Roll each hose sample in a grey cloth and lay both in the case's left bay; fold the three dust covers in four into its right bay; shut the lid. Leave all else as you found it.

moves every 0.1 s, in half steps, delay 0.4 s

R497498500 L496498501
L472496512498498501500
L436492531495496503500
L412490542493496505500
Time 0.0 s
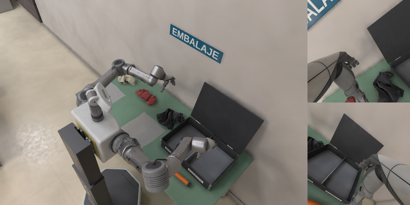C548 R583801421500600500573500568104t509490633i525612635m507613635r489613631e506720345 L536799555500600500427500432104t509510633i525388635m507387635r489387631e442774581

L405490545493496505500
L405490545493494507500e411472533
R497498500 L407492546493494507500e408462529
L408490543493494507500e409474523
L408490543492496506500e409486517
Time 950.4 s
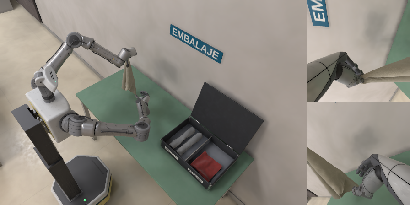C548 R479847582437531572575500566040t514523634i525579635m507579635r488579631e487795451 L456778625455564562419500441000t517457635i527447635m508448635r489448631e373713578

Lt504469486
Lt504469486
Rt500501500m500499500r500499500 Lt504469486
R497496507500498500500t500503500i500497500m500497500r500497500 L494498499500506500500t504469486e498510514
R496496515500494500500t500505500i500498500m500498500 L494498499500514500500t504469486e486512532
R494496519500492500500t500499500i500501500r500499500 L493498500500518500500t504469486
R494496519500492500500t500501500i500499500m500499500r500499500 L493500500500518500500t504469486
R495496518500490500500t500507498i500496499m500497499 L494498499500518500500t504469486
R497496517501490502500t500499500i500501500m500499500 L493498497500518500500t504469486
R497498517501492502500t500499500i500499500 L493498497499518498500t504469486
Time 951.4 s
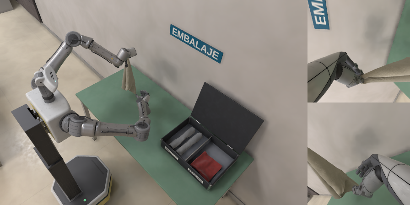C548 R478847585435531569573500568035t515526634i524577635m507576635r488577631e486797453 L456778625460564566414500448000t517457635i527447635m508448635r489448631e369713583

R498496518500492500500e489534520 L493498500499520498500t504469486
R495496518500492500500m500501500 L493498500500520500500t504469486
R495496518500492500500 L493498500500518500500t504469486
R495496518501492502500 L494498499500518500500t504469486
R497498517501492502500 L493500500500518500500t504469486
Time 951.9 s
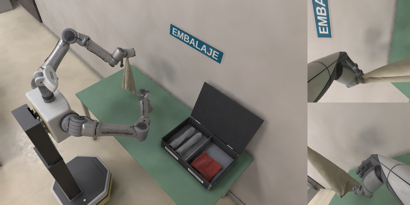C548 R478846590428530563566501575034t515526634i524576635m507575635r488576631e485804457 L456778625473564572406500465000t517457635i527448635m508448635r489448631e362711587

R497496520502492499500 L493500500500518500500t504469486
R497496520502492499500 L493498500499518498500t504469486
R495496518500492500500 L493498500499518498500t504469486
R495496518501490502500 L494498499500520500500t504469486
R495496518501490502500 L494498499500520500500t504469486
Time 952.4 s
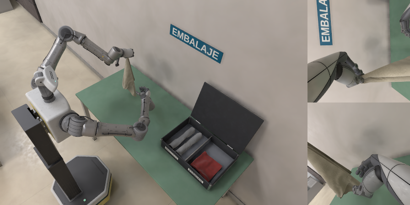C548 R478846594423529557560501580034t515526634i524575635m507576635r488576631e482810462 L456778625486564576402500481000t517457635i526448635m508448635r489448631e355711593

R495498518500492500500 L494498499500518500500t504469486
R495496518500492500500 L494498499500518500500t504469486
R497496517501492502500 L494498499498518501500t504469486
R497496517500492500500 L493498500498518501500t504469486
R495496518500492500500 L494498502499518498500t504469486
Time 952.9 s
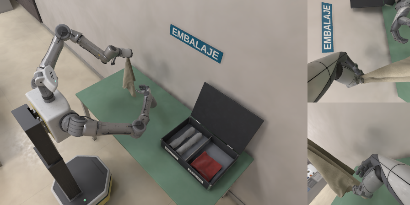C548 R477846599418528550553501585034t515526634i524575635m507576635r488576631e479814470 L456778625499564577400500499000t517457635i526448635m508448635r489448631e348712598

R495496518500490500500 L496498501499520498500t504469486e483510517
R497496517500492500500 L494498499500520500500t504469486
R497496517500492500500 L494498499500518500500t504469486
R497494517503492500500 L494498499500518500500t504469486
R495496518501492502500 L494498499500518500500t504469486
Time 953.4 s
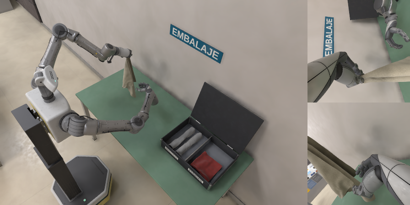C548 R477845604414527543545501589034t515526634i524575635m507576635r488576631e475815480 L456778625513564576401500517000t517458635i526448635m508448635r489448631e341714603

R495496518500492500500 L496498501500518500500t504469486
R495496511500494500500 L496498501500514500500t504469486
Lt504469486
Lt504469486
Lt504469486
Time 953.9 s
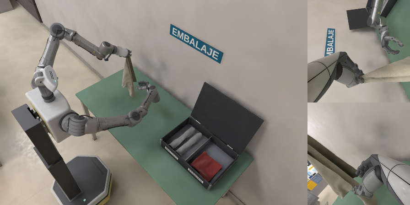C548 R476845609410526536538501593034t515526634i524575635m507576635r488576631e469813493 L456778625526564572406500534000t517458635i526448635m508448635r489448631e335716607

L499498496t504469486
Lt504469486
R495496496 Lt504469486
R495496493 L498498497t504469486
R497496492 L499498496t504469486
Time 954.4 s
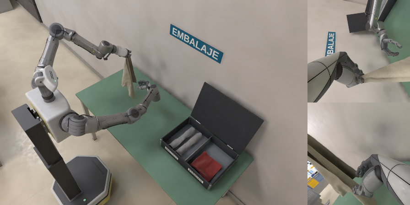C548 R476845610410526535537501593034t515526634i524575635m507576635r488576631e468812495 L456778625528564572407500536000t517458635i526449635m508448635r489448631e334717608

L499498496t504469486
Lt504469486
Lt504469486
Lt504469486
Lt504469486
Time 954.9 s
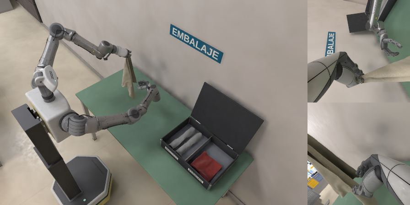C548 R476845609410526535537501593034t515526634i524575635m507576635r488576631e469813494 L456778625528564572407500536000t517458635i526449635m508448635r489448631e335717607

Lt504469486
Lt504469486
Lt504469486
Lt504469486
Lt504469486
Lt504469486
Lt504469486
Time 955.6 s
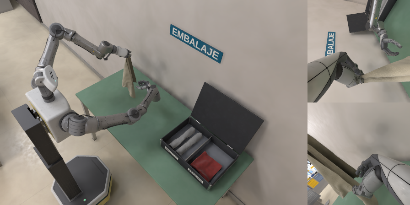C548 R476845609410526535537501593034t515526634i524575635m507576635r488576631e469813494 L456778625528564572407500536000t517458635i526448635m508448635r489448631e334717607

Lt504469486
Lt504469486
Lt504469486
Lt504469486
Lt504469486
Lt504469486
Lt504469486
Lt504469486
Lt504469486
Lt504469486
Lt504469486
Lt504469486
Lt504469486
Lt504469486
Lt504469486
Lt504469486
Lt504469486
Lt504469486
Lt504469486
Lt504469486
Lt504469486
Lt504469486
Lt504469486
Lt504469486
Lt504469486
Lt504469486
Lt504469486
Lt504469486
Lt504469486
R490498500500498500500i500501500r500499500 Lt504469486
R478500503501494502500t500505500i500498500m500498500 Lt504469486
R470502509501494502500t500500501i500500501m500499500 Lt504469486
R468504510501494502500t500503500i500499500m500499500 Lt504469486
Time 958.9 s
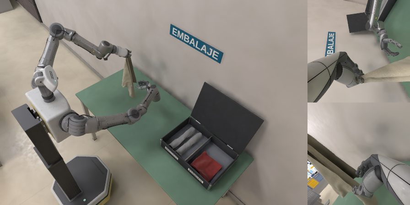C548 R476845609410526535537501593034t515526634i524575635m507576635r488576631e469813494 L456778625528564572407500536000t517458635i526449635m508448635r489448631e334717607

R467504509503494500500t500499500 Lt504469486
R467504509501494502500 Lt504469486
R467504506501494502500 Lt504469486
R473502504 Lt504469486
R477500502 Lt504469486
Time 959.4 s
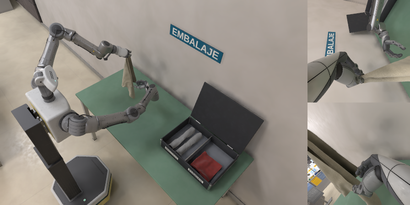C548 R470846612408524531532500595031t515528634i524575635m507575635r489575631e465813500 L456778625528564572407500536000t517458635i526448635m508448635r489448631e335717607

R478500501 Lt504469486
R477502499e498502504 Lt504469486
R477502502e496500505 Lt504469486
R478500503e493502507 Lt504469486
R477500502e492504506 Lt504469486
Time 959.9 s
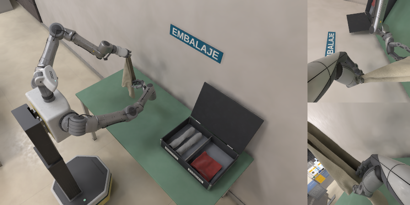C548 R463848614407523528529500596031t515527634i524575635m507575635r489575631e463815501 L456778625528564572407500536000t517458635i526449635m508448635r489448631e334717607

R481500501 Lt504469486
Lt504469486
Lt504469486
Lt504469486
Lt504469486
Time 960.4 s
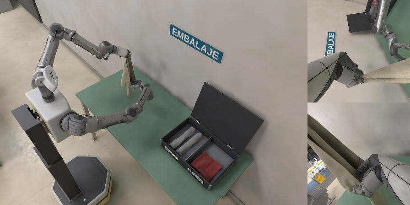C548 R458849616407523528529500596031t515527634i524575635m507575635r489575631e463817500 L456778625528564572407500536000t517458635i526449635m508448635r489448631e335716608

Lt504469486
R497496495 Lt504469486
Lt504469486
Lt504469486
Lt504469486
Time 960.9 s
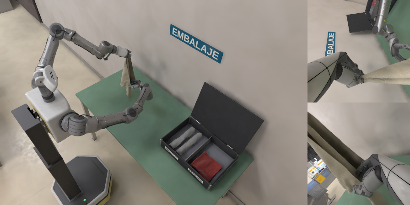C548 R458849616407523528529500596031t515527634i524575635m507575635r489575631e463817500 L456778625528564572407500536000t517458635i526449635m508448635r489448631e335717608

Lt504469486
Lt504469486
Lt504469486
Lt504469486
Lt504469486
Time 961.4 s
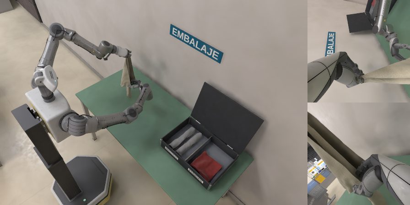C548 R457849616407523528529500596031t515527634i524575635m507575635r489575631e463817500 L456778625528564572407500536000t517458635i526449635m508448635r489448631e335717608

Lt504469486
Lt504469486
Lt504469486
Lt504469486
Lt504469486
Lt504469486
Lt504469486
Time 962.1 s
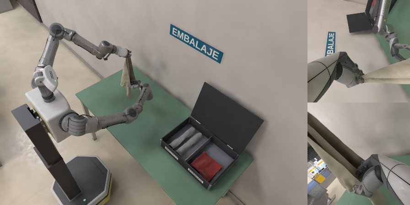C548 R457849616407523528529500596031t515527634i524575635m507575635r489575631e463817500 L456778625528564572407500536000t517458635i526449635m508448635r489448631e335717608

Lt504469486
Lt504469486
Rm500499500r500498500 Lt504469486
Rt501504500i500497500m500495500r500495500 Lt504469486
R497496492r500495500 Lt504469486
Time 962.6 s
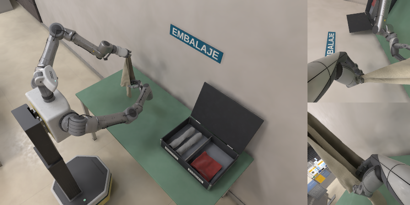C548 R457849616407523528529500596031t515527634i524575635m507574635r489575631e463817500 L456778625528564572407500536000t517458635i526449635m508448635r489448631e335717608

R496496491i500497500m500495500r500495500 Lt504469486
R496498491t500503500i500497500m500496500r500496500 Lt504469486
R495498493t500503500i500497500 Lt504469486
R495498496i500497500 Lt504469486
R493496497t500502500i500497500 Lt504469486
R490498497t500508498i500497499m500497499r500497500 Lt504469486
R490498497t502518494i499491497m500494498r500496500 Lt504469486
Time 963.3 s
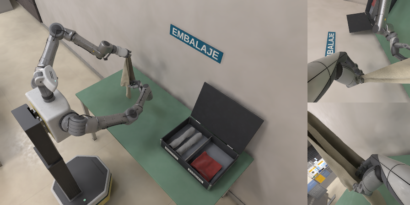C548 R457850615407523528529500596021t516532634i524570635m507567635r489567631e464818498 L456778625528564572407500536000t517458635i526449635m508448635r489448631e335717608

R492498499t502523492i499489496m500492497r500496500 Lt504469486
Rt501515495i499492498 Lt504469486
Rt499506498i500496499m500497499r500498500 Lt504469486
Rt499502500i500498500m500498500r500498500 Lt504469486
Rt499499500i500499500r500498500 Lt504469486
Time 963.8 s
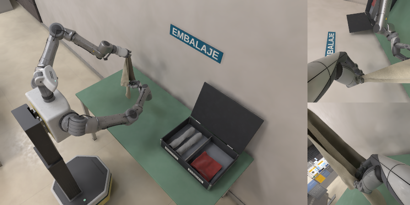C548 R455850615407523528529500596000t518546630i524562633m507562634r489564631e464818497 L456778625528564572407500536000t517458635i526449635m508448635r489448631e335717608

Rt498497501i500500501m500499500r500498500 Lt504469486
Rt498496502r500498500 Lt504469486
Rt498495502i500501501m500500501 Lt504469486
Rt499496502 Lt504469486
Rt499497501r500499500 Lt504469486
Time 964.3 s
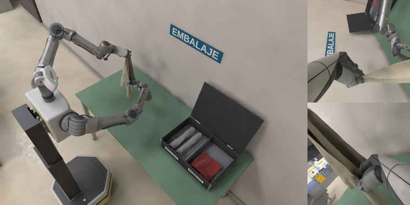C548 R455850615407523528529500596000t518545631i524562634m507561634r489561631e464818497 L456778625528564572407500536000t517458635i526449635m508448635r489448631e335717607

Rm500499500r500498500 Lt504469486
Lt504469486
Lt504469486
Lt504469486
Rt500499500 Lt504469486
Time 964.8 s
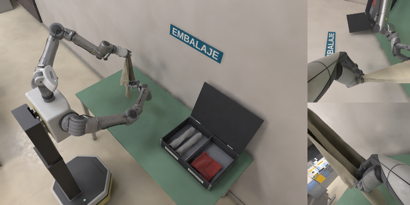C548 R455850615407523528529500596007t517540634i524563635m507561635r489559631e464818497 L456778625528564572407500536000t517458635i526449635m508448635r489448631e335717607

Ri501501500 Lt504469486
Lt504469486
Lt504469486
Lt504469486
Lt504469486
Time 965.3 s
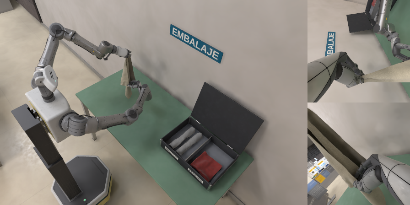C548 R455850615407523528529500596007t517539634i524563635m507560635r489557631e464818497 L456778625528564572407500536000t517458635i526449635m508448635r489448631e335717608

Lt504469486
Lt504469486
Lt504469486
Lt504469486
Lt504469486
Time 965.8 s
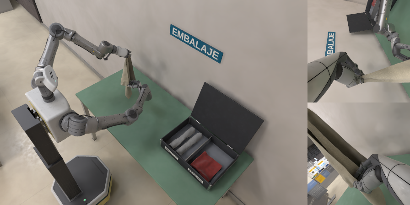C548 R455850615407523528529500596008t517538634i525564635m507560635r489557631e464818497 L456778625528564572407500536000t517458635i526449635m508448635r489448631e335717608

Lt504469486
Lt504469486
Lt504469486
Lt504469486
R498492497m500501500r500501500 Lt504469486
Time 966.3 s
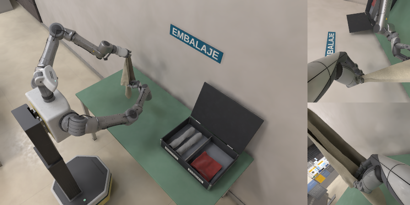C548 R455850615407523528529500596008t517538634i525564635m507560635r489557631e464818497 L456778625528564572407500536000t517458635i526449635m508448635r489448631e335717608

R496482498t500498501i500501501m500503501r500504500 Lt504469486
R496472498t499496501i500503501m500506501r500509500 Lt504469486
R495470496t499495500m500506500r500510500 Lt504469486
R495470496 Lt504469486
R496470498t500498500 Lt504469486
R494478499m500501500 Lt504469486
R494496499 Lt504469486
R496512498 Lt504469486
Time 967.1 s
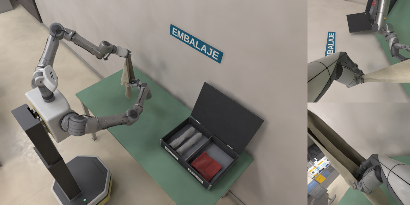C548 R455845615407523528529500596016t516535634i525567636m507566635r489566631e467816495 L456778625528564572407500536000t517458635i526449635m508448635r489448631e335717608

R494518499 Lt504469486
R492520499 Lt504469486
R493520497 Lt504469486
R496518498 Lt504469486
R494516499e487500519 Lt504469486
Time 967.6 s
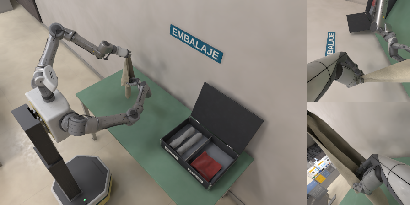C548 R454844616407523528529500596018t516533634i525567636m507567635r489568631e466817496 L456778625528564572407500536000t517458635i526449635m508448635r489448631e335717608

R494514499e490500517 Lt504469486
R496506498e492500513 Lt504469486
Lt504469486
Lt504469486
Lt504469486
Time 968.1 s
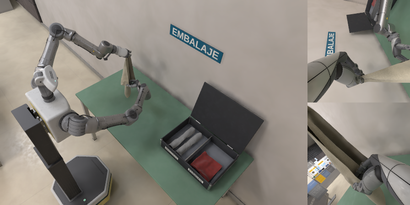C548 R453849616407523528529500596018t516533634i525567636m507567635r489568631e464819498 L456778625528564572407500536000t517458635i526449635m508448635r489448631e335717607

Lt504469486
Lt504469486
R500496497 Lt504469486
Lt504469486
Lt504469486
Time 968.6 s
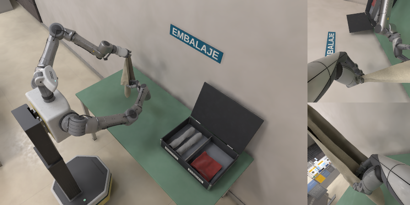C548 R453850616407523528529500596018t516533634i525567636m507567635r489568631e464819498 L456778625528564572407500536000t517458635i526449635m508448635r489448631e334717607

Lt504469486
Lt504469486
Lt504469486
Lt504469486
Lt504469486
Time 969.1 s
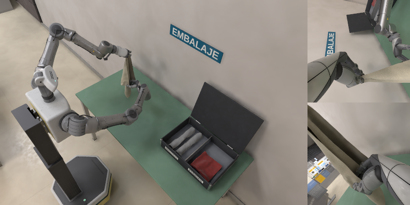C548 R453850616407523528529500596018t516533634i525567636m507567635r489568631e464819498 L456778625528564572407500536000t517458635i526449635m508448635r489448631e334717607

Lt504469486
Lt504469486
Lt504469486
Lt504469486
Lt504469486
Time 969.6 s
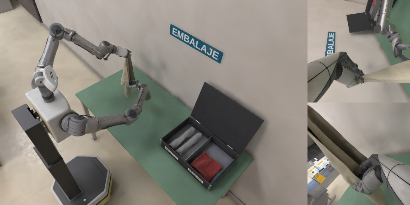C548 R453850616407523528529500596018t516533634i525567636m507567635r489568631e464819498 L456778625528564572407500536000t517458635i526449635m508448635r489448631e334717607

Lt504469486
Lt504469486
R496498498 Lt504469486
R493498497t500503500i500496499m500498500r500498500 Lt504469486
Rt501505500i500493499m500495500r500495500 Lt504469486
Rt501505500i500494500r500495500 Lt504469486
Rt501505500i500496500m500495500r500495500 Lt504469486
Rt501504500i500495500m500495500r500495500 Lt504469486
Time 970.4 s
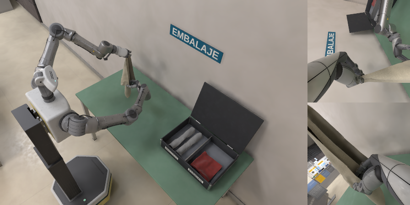C548 R453850617407523528529500596018t516533634i525567636m507567635r489568631e464819498 L456778625528564572407500536000t517458635i526449635m508448635r489448631e334717607

Rt501504500i500495500m500495500r500495500 Lt504469486
Rt501504500i500495500m500495500r500495500 Lt504469486
Rt501504500i499495500m500495500r500494500 Lt504469486
Rt501505500i499494499m500495500r500494500 Lt504469486
Rt501507500m500494500r500494500 Lt504469486
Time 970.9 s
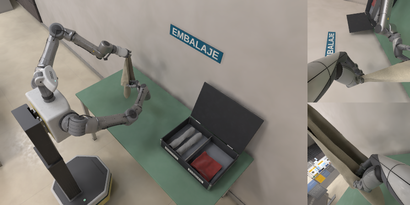C548 R453850617407523528529500596003t517540634i525559635m507560635r489561632e464819498 L456778625528564572407500536000t517458635i526449635m508448635r489448631e334717607

Rt501505499i499496499m499498499 Lt504469486
Rt502518494i497489496m499494497 Lt504469486
Rt504529488i496483493m499490495 Lt504469486
Rt505536484i495480491m499488494 Lt504469486
Rt505535485i493482492 Lt504469486
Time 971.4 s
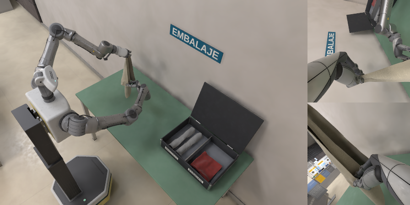C548 R453850617407523528529500596000t517540636i526555636m507556637r489552632e464819498 L456778625528564572407500536000t517458635i526448635m508448635r489448631e334717607

Rt504533485i492486493 Lt504469486
Rt504532485i494484492 Lt504469486
Rt504532486 Lt504469486
Rt504532485 Lt504469486
Rt504531486i495481492 Lt504469486
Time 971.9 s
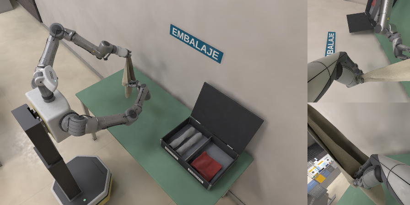C548 R453850617407523528529500596000t517543635i527552635m506554636r489551632e464819498 L456778625528564572407500536000t517458635i526448635m508448635r489448631e334717607

Rt504531486 Lt504469486
Rt504531486 Lt504469486
Rt504531486m500491495 Lt504469486
Rt504531486 Lt504469486
Rt504531486 Lt504469486
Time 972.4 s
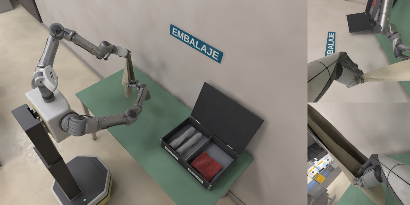C548 R453850617407523528529500596000t517544635i526554636m506553636r489551632e464819498 L456778625528564572407500536000t517458635i526448635m508448635r489448631e334717607

Rt504531486 Lt504469486
Rt504531486 Lt504469486
Rt504531486 Lt504469486
Rt504531486 Lt504469486
Rt504531486 Lt504469486
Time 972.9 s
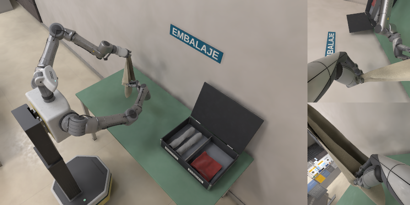C548 R453850617407523528529500596000t518545635i527553635m506553636r489551632e464819498 L456778625528564572407500536000t517458635i526448635m508448635r489448631e334717607

Rt504530486 Lt504469486
Rt504530486 Lt504469486
Rt504530486e488506511 Lt504469486
Rt504531486e480522509 Lt504469486
R496498498t504531486e473534510 Lt504469486
Rt504530486e468538510 Lt504469486
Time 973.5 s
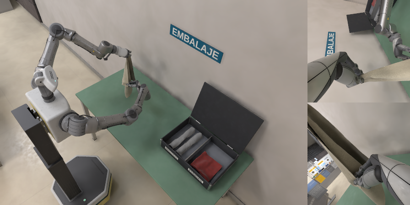C548 R453850617407523528529500596000t518545635i527553635m506553636r489551632e464819498 L456778625528564572407500536000t517458635i526448635m508448635r489448631e334717607

Rt504530486e466534514 Lt504469486
Rt504530486e463530517 Lt504469486
R501496492500502500500t504531486e473526507 L498498497497496500500t504469486
R512492479498506494500t504531486e497520482 L500502497496488501500t504469486
R522488469496508491500t504530486 L502502496494480502500t504469486
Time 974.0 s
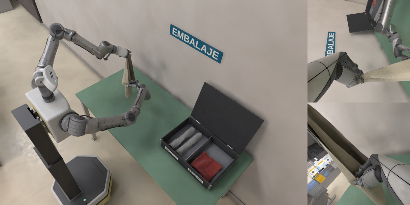C548 R453850617407523528529500596000t518545635i527553635m506553636r489551632e458828498 L456778625528564572407500536000t517458635i526448635m508448635r489448631e334717607

R527488466496510491500t504530486 L504502495494478502500t504469486
R526488467499510491500t504530486i493483492 L504504495493478500500t504469486
R524488468499508491500t504531486 L502504499493478500500t504469486
R522490469496508491500t504530486i493483492 L500504500493478500500t504469486e534492479
R522488469496510491500t504530485 L500502500493478500500t504469486
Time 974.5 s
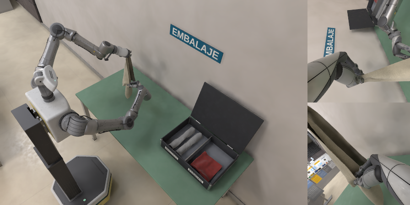C548 R456849613410528532533501594000t518545635i527553635m506553636r489551632e458834491 L456779625520567572403500526000t517458635i526448635m508448635r489448631e339715605

R524488468496510491500t504530486 L500502497494478502500t504469486
R524488468496508491500t504530486 L500502497494478502500t504469486
R524486468495508489500t504530486 L502504499491478501500t504469486
R526482472492510486500t504530486 L500508503489478498500t504469486
R529476472490512485500t504530486 L498510504488478496500t504469486
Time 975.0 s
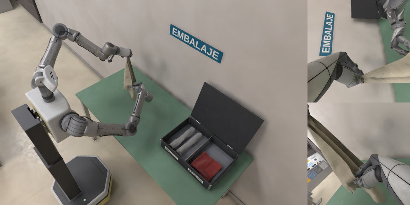C548 R464847605416538539542500591000t518545635i527553635m506553635r489551632e463835479 L456781625504572569400501505000t517457635i526448635m508448636r489448631e345713600

R528474470488512484500t504530486 L498510504488478496500t504469486
R528476470490510483500t504530486 L498510504489478495500t504469486
R528476470490510483500t504530486 L498510504490478497500t504469486
R528476473488512484500t504530486 L498510504489478498500t504469486e527508490
R528474473488512484500t504530486 L499510506488476496500t504469486e527510490
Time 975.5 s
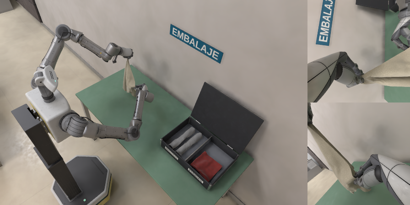C548 R473843597425550544551501586000t518545635i527553635m506553635r489551632e469832469 L456784626491579561401501484000t517457635i526448635m508448636r489448631e351713598

R528474473488512484500t504530486 L499510506488478496500t504470486e524514495
R528476473488510484500t504530486 L496510505488478496500t504470486e525516497
R525470477487508482500t504530486 L496510505487480495500t504470486e518516502
R523458484482508478500t504530486 L496514508486484490500t504470486e507518510
R517450490478506476500t504530486e527436520 L495516511485488489500t504470486
